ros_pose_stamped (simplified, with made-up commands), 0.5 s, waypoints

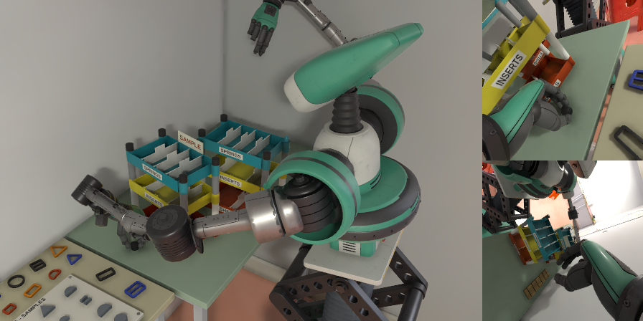R 450 -346 434, 28 17 -95, -37 93 6, 16, tips 15 31 124, 24 63 126, 6 62 126, -10 41 66, -22 39 60. L 540 205 20, 1 0 -100, 65 76 0, 16, tips 15 -29 125, 24 -60 126, 6 -60 126, -10 -40 66, -21 -39 59. Base. Camera -197 1023 978, 38 -75 -53, -88 -47 3
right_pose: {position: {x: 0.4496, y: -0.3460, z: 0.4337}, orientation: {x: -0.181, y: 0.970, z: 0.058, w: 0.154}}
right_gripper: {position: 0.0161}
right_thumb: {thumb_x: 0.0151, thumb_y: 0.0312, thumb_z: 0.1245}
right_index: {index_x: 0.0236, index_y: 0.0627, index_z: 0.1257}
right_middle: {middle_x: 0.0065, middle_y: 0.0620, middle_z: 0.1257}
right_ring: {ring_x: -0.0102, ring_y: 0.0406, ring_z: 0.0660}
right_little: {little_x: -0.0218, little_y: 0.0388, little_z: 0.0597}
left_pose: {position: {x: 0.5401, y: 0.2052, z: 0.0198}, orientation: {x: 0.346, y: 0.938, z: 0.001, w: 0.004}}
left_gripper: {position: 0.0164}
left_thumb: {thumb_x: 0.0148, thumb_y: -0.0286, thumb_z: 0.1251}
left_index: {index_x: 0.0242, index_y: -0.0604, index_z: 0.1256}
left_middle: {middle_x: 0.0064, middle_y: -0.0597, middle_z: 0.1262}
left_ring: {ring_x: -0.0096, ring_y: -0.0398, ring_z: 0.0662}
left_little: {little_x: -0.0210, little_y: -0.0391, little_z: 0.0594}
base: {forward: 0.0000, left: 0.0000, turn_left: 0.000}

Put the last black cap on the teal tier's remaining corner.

right_pose: {position: {x: 0.4497, y: -0.3460, z: 0.4336}, orientation: {x: -0.181, y: 0.970, z: 0.058, w: 0.154}}
right_gripper: {position: 0.0164}
right_thumb: {thumb_x: 0.0153, thumb_y: 0.0313, thumb_z: 0.1245}
right_index: {index_x: 0.0237, index_y: 0.0630, index_z: 0.1257}
right_middle: {middle_x: 0.0065, middle_y: 0.0621, middle_z: 0.1257}
right_ring: {ring_x: -0.0103, ring_y: 0.0408, ring_z: 0.0658}
right_little: {little_x: -0.0215, little_y: 0.0387, little_z: 0.0597}
left_pose: {position: {x: 0.5340, y: 0.2072, z: 0.0484}, orientation: {x: 0.346, y: 0.938, z: 0.001, w: 0.004}}
left_gripper: {position: 0.0000}
left_thumb: {thumb_x: 0.0160, thumb_y: -0.0454, thumb_z: 0.1199}
left_index: {index_x: 0.0227, index_y: -0.0534, index_z: 0.1227}
left_middle: {middle_x: 0.0054, middle_y: -0.0520, middle_z: 0.1219}
left_ring: {ring_x: -0.0096, ring_y: -0.0401, ring_z: 0.0624}
left_little: {little_x: -0.0210, little_y: -0.0391, little_z: 0.0564}
base: {forward: 0.0001, left: -0.0001, turn_left: 0.000}
